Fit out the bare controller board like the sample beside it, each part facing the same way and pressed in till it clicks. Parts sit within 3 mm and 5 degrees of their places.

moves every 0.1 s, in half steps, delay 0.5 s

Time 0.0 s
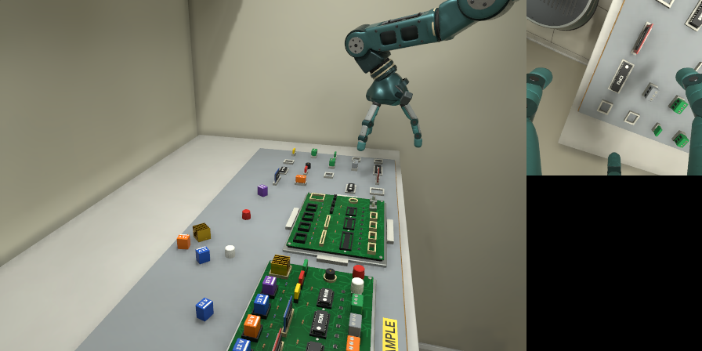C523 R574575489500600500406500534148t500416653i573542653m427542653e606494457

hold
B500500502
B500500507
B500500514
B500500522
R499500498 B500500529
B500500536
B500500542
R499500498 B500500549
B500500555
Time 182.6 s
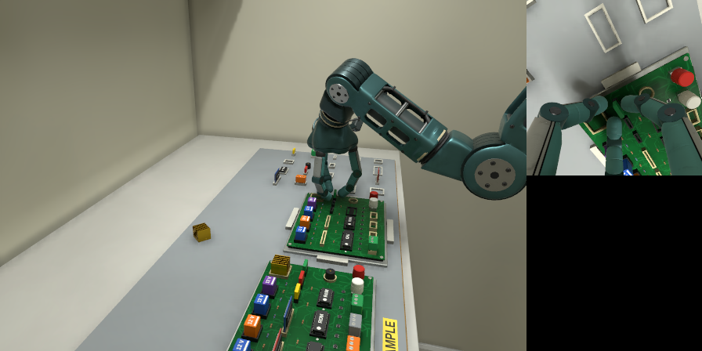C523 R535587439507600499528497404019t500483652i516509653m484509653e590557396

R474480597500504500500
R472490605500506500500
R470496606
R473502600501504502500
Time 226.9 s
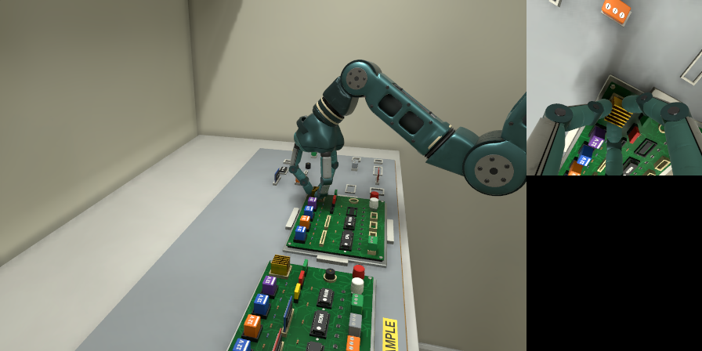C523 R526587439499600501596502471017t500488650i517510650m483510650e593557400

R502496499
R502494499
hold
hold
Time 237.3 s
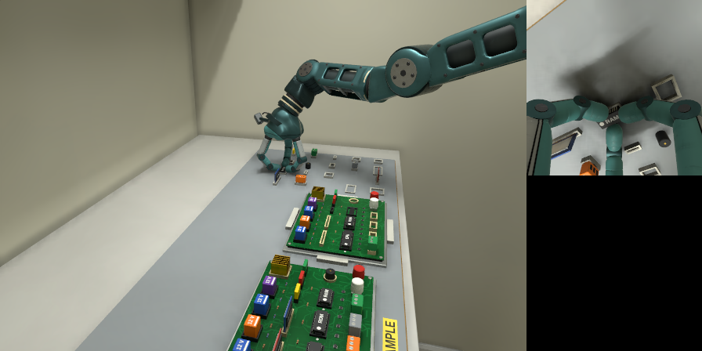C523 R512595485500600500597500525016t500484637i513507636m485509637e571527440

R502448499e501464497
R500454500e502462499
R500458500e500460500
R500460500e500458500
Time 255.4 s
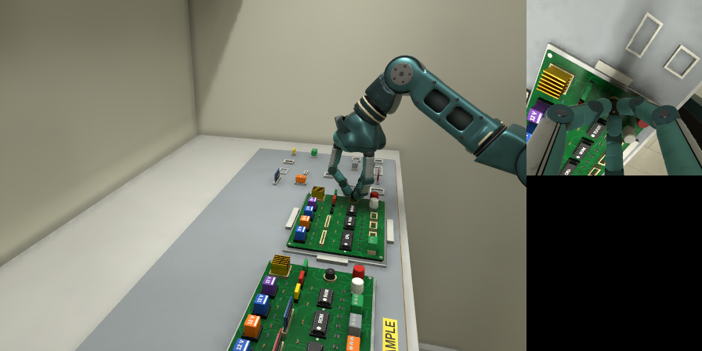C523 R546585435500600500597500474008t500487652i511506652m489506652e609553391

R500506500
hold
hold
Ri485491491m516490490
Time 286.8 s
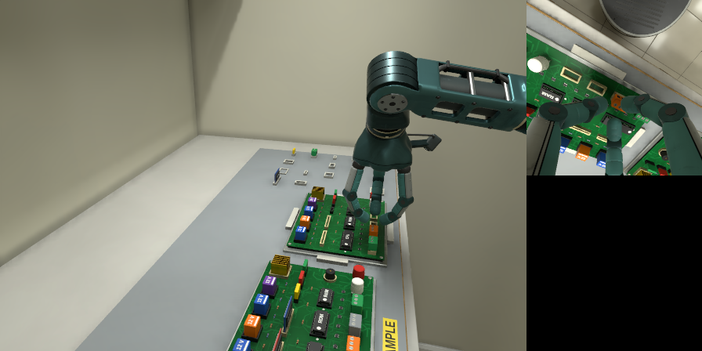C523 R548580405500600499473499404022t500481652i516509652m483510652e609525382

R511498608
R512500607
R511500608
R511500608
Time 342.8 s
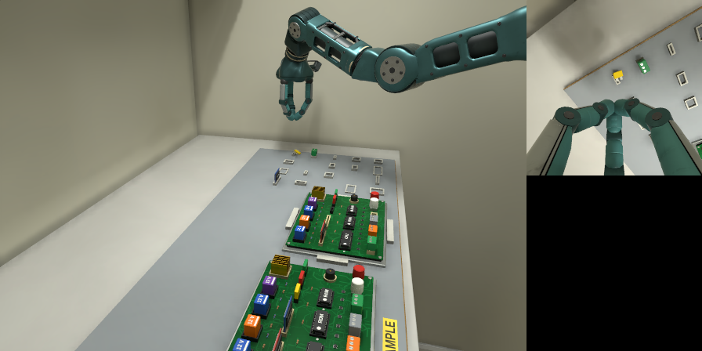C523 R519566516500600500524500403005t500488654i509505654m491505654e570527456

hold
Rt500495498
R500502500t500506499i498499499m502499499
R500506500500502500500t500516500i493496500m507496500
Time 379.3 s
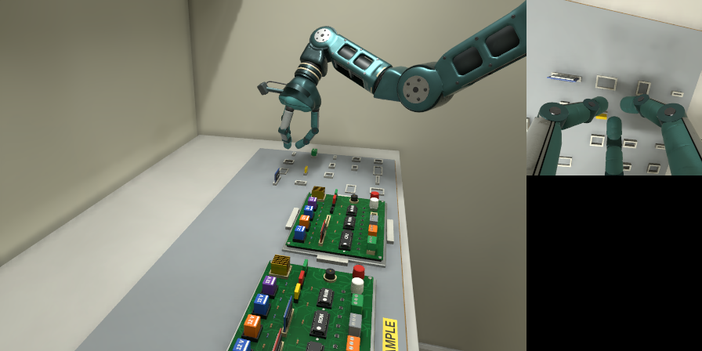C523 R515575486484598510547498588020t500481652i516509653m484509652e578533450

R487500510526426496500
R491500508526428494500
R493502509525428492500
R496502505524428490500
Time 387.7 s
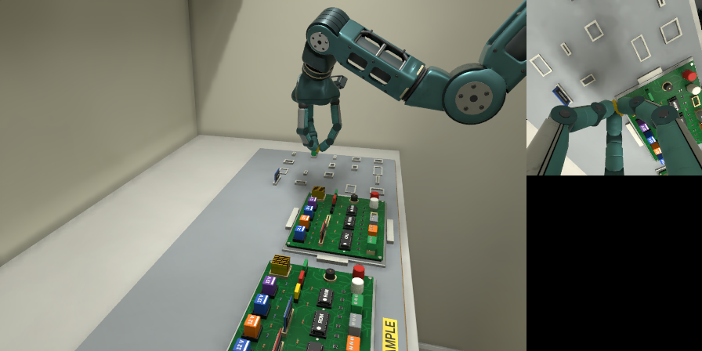C523 R528568450506600498525497403003t500491651i511506653m493504650e588534414

R505556457
R503550482
R501536495
R500518500
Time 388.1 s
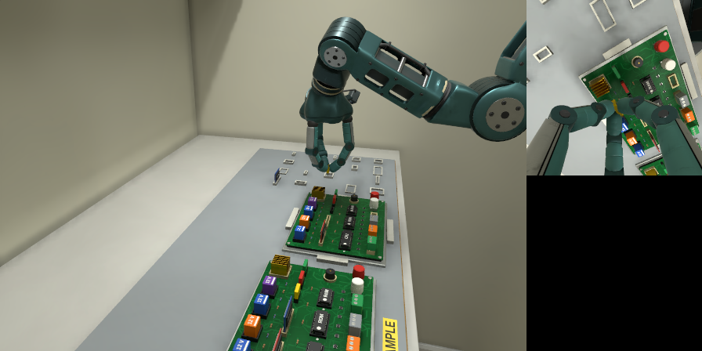C523 R531573429506600498525497403003t500491651i511506653m493504650e593538405

hold
hold
R500500500
hold
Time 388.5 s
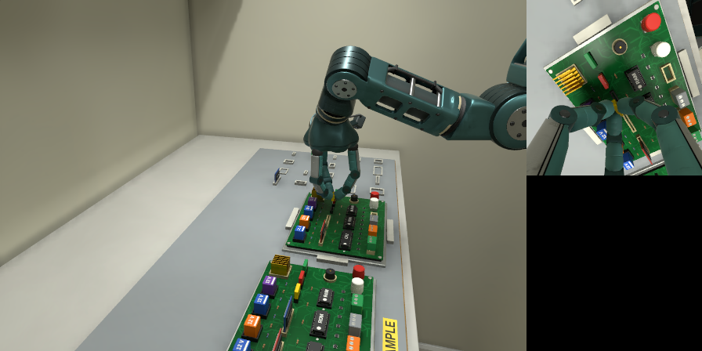C523 R532583424507600498525496403003t500491651i511506653m493504650e597539403

R499500503498500497500
R498500504497500495500
R498500504497500495500
hold
hold
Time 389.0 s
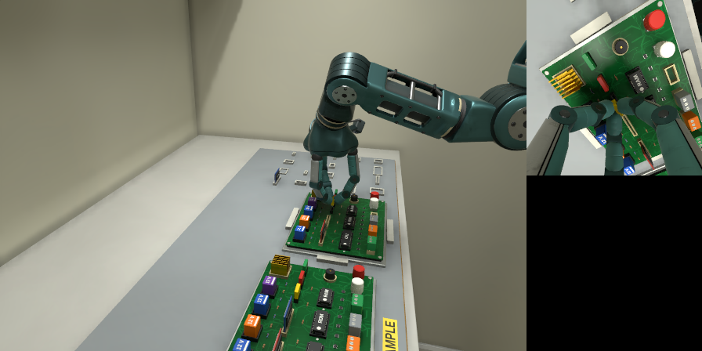C523 R532584424506600498525496403003t500491651i511506653m493504650e597539403

hold
R500504500502500499500
R500506500
R500506500
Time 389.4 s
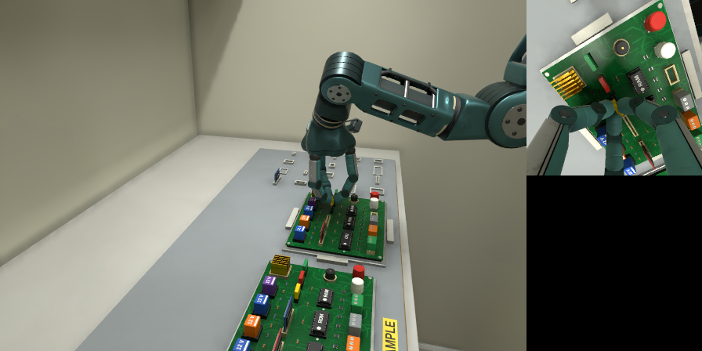C523 R532584424509599496525494403003t500491651i511506653m493504650e595538404

R500504500
R502504499
hold
R500502500
R500502500500502500500
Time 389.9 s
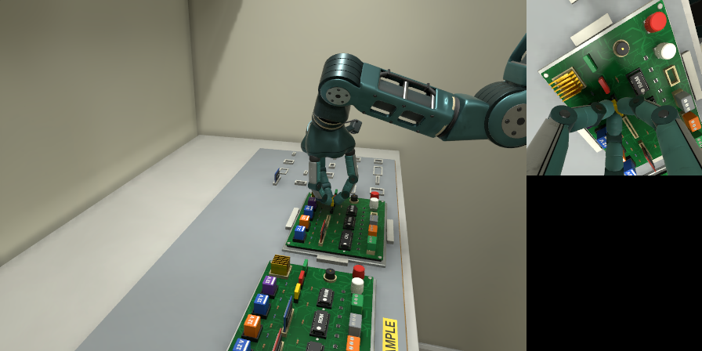C523 R532585424510599497525494403003t500491651i511506653m493504650e595538404

hold
hold
Rt500509495i483490489m511494493
R502504499t500519488i472484478m522487483
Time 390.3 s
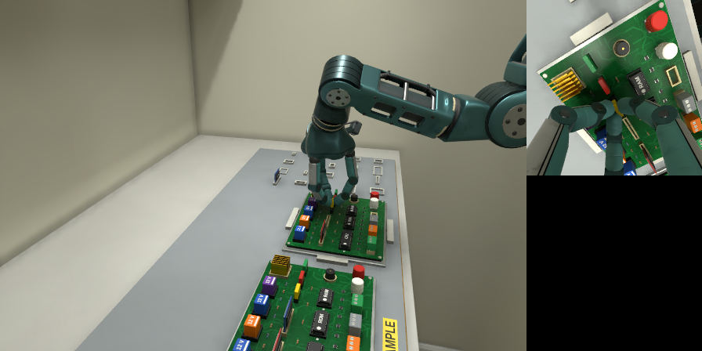C523 R532585424510599497525495403003t500492651i511506653m493504650e595539404

Rt500527480i463478465m531482471
R503506501i462478464m531482470
R504514500
R506524499
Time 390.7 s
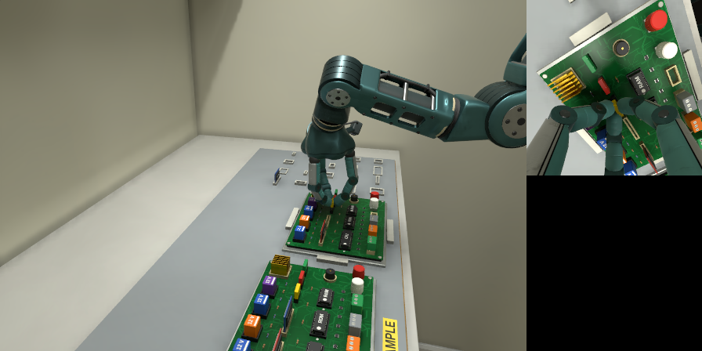C523 R532585424510599497524495403003t500492651i511506652m493504650e595538404

R506528499
R508532498
R508536498i463478465m530483472
R508538498
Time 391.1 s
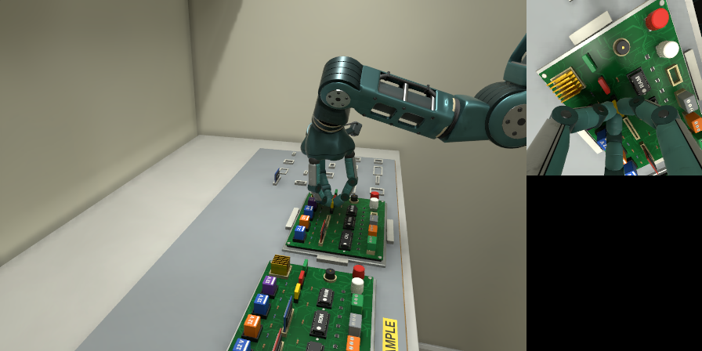C523 R531586424509600497524495403000t500494649i511506652m494503649e595539404

R508532498
hold
R507520496
R505512497
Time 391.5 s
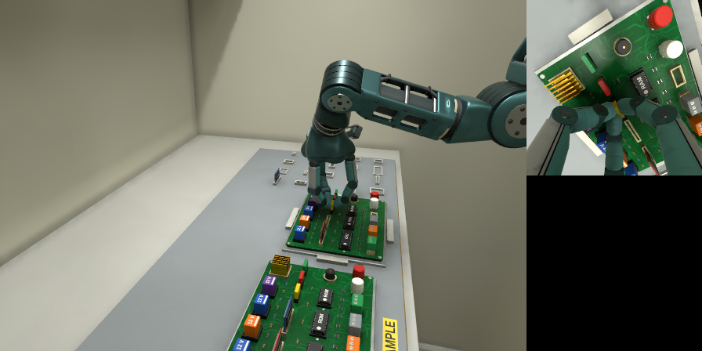C523 R532588424508600498524496403000t500495649i511506651m494503648e596539403

R503504498
R503498498
R503498498
Rm530483471
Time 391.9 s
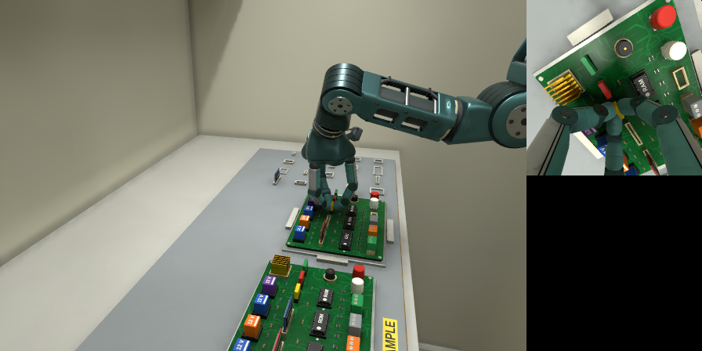C523 R532588424508600497524495403000t500495649i511506651m494503648e596539403

hold
hold
R502498499500500500500
hold
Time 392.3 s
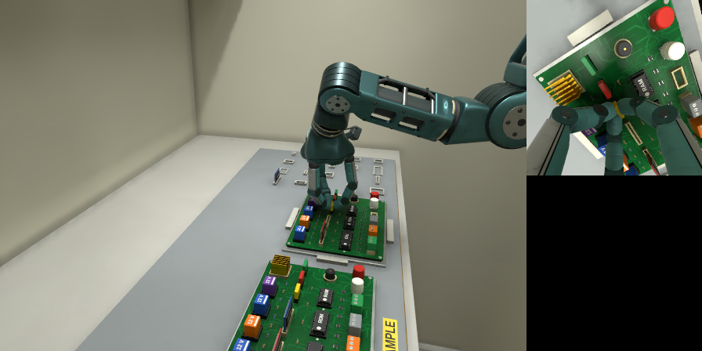C523 R532588424510599497524495403000t500495649i511506652m494503649e596539404

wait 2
Rt500523483i464479468m529483473
Rt500512492i475486482m518490486
Rt500496500i494497496m500500499
Rt500488503i504502500m490506503
Rt500487504i505503501m490506504
Rt500488504m490506504
R498500501t500496501m495503502
Rt500501500i501500500m499501501
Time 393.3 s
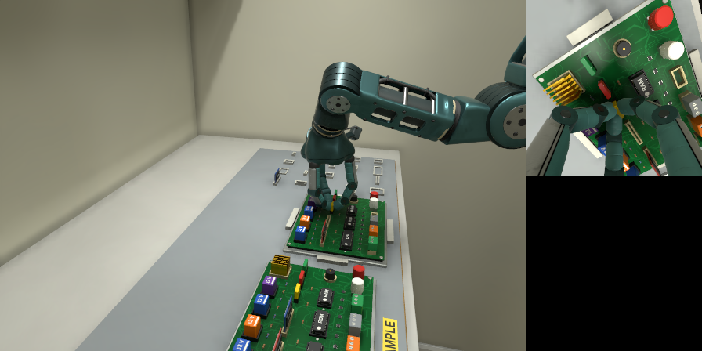C523 R532588424509600497524495403000t500494649i511506652m494503649e596539403

R498494501
R502476499m501499500
R496458509
R483454531500498500500
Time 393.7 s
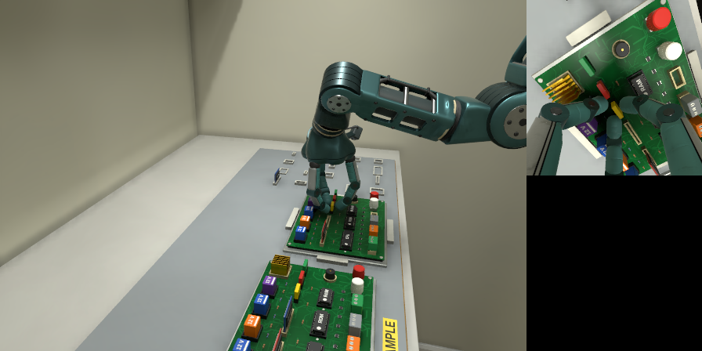C523 R532587424510599497524495403021t500480653i515509653m484509652e596539403

R467462557
R454474576
R448486585501500502500
R447492590502500503500
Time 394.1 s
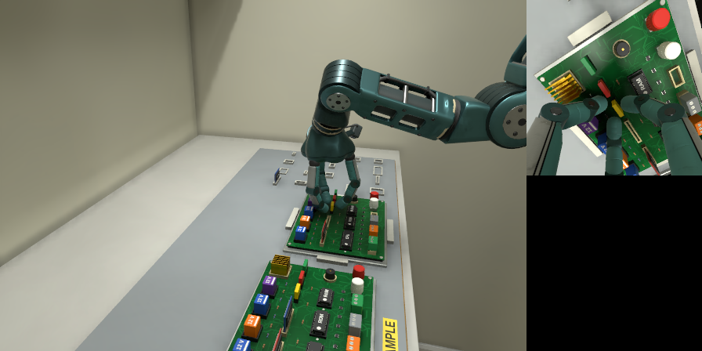C523 R532585424509600497524495403020t500482653i515509652m484509653e595538404

R448494589
R447496587502500503500
R448498585
R452500580502500503500
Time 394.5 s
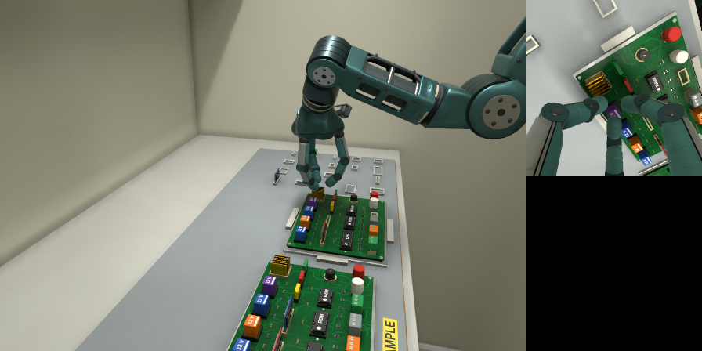C523 R525577436509599497525494403019t500482653i515509652m484509653e585533410

R459502568
R470506548
R482506529
R491504512
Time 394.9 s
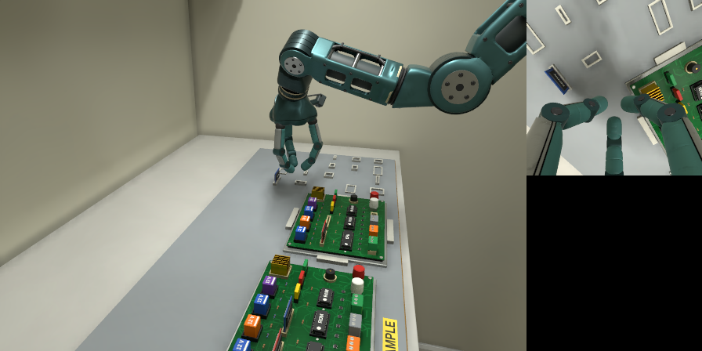C523 R514577454508600497525496403019t500482653i515509652m484509653e575524419

R498500504
R500500500501500502500
hold
hold
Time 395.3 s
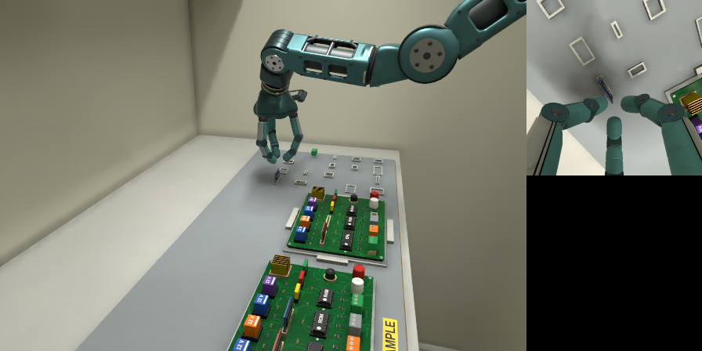C523 R507577467507600498525496403019t500482653i515509652m484509653e567515426

R501516502
R501532502
R499542503
R499540503
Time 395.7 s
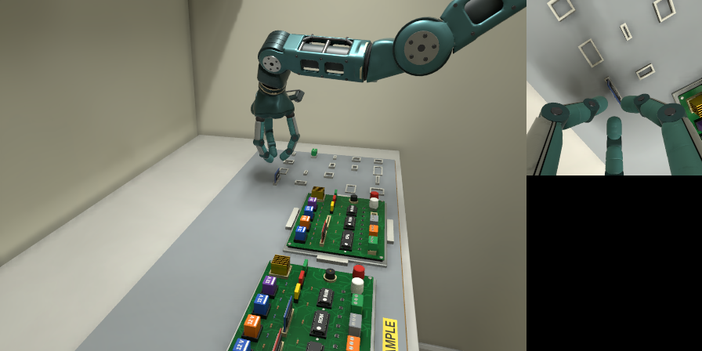C523 R506578468506600498525497403019t500482653i516509652m484509653e567515426

R500532500
R500522500
R500510500
R500504500
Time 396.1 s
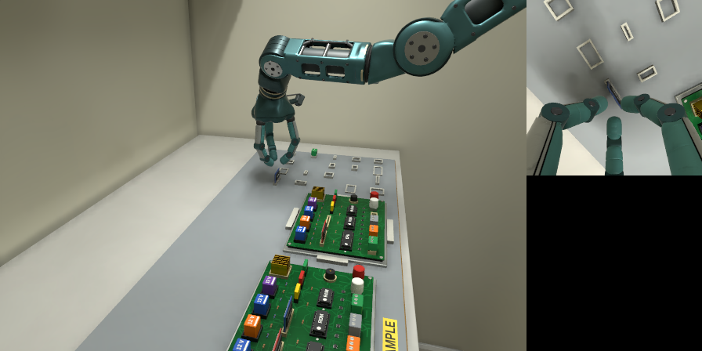C523 R506582468506600498525497403019t500482653i515509652m484509653e567514427

hold
hold
Rt500503500i498499500m503498500
Rt500506500i496498500m505497500
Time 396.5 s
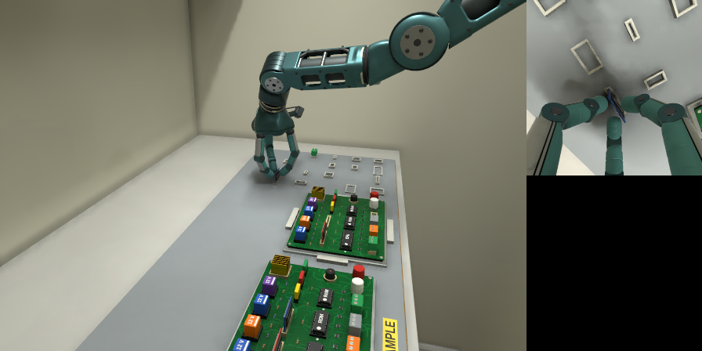C523 R506588468506600498525497403019t500482653i515509652m484509653e565512427

Rm505497500
Rt500506500i496497500m506497500
Rt500506500i496497500m506497500
Rt500506500i499500500m506497500
Rt500502499i497499499m503498498
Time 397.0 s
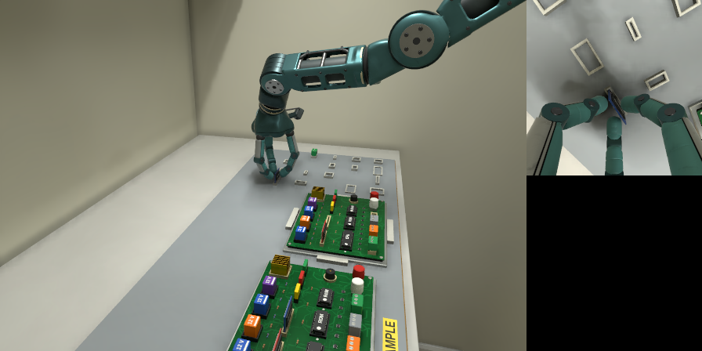C523 R506588468506600498525497403017t500484653i515509652m486508653e565512427

Rt500505497i491495495m507496495
Rt500508495i485492492m511494492
Rt500510494i485491491m514492491
hold
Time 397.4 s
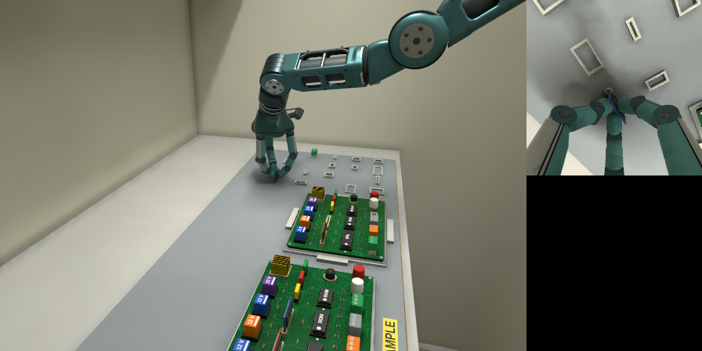C523 R506588468506600498525497403006t500490653i512507653m491505654e565512427

Rt500510494i485491491
hold
Rt500510495
hold
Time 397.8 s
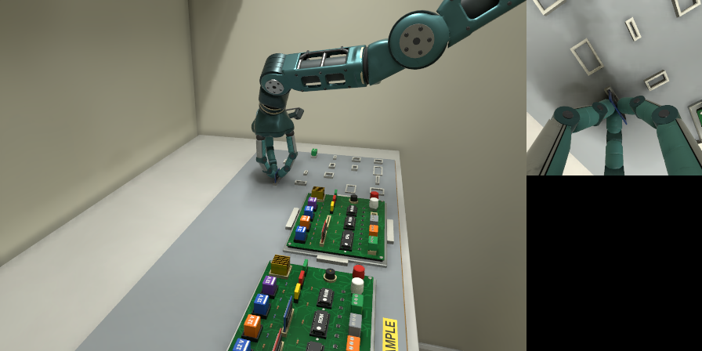C523 R506588468506600498525497403003t500492652i511506653m493504652e565512427

R500496500
R500480500
R501462497
R509446480
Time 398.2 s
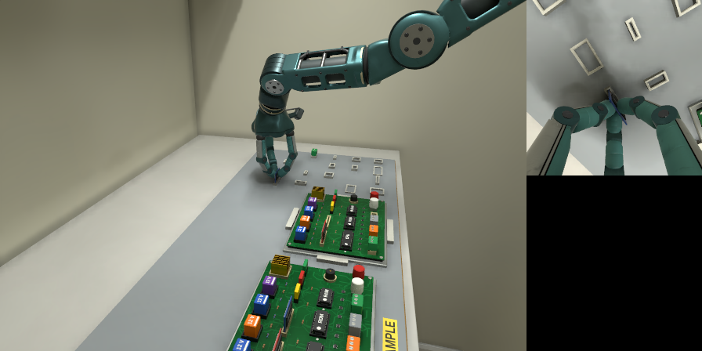C523 R506588468506600498525497403002t500493652i511506653m494504652e565512427

R520442455
R530452426
R538470403
R544484390
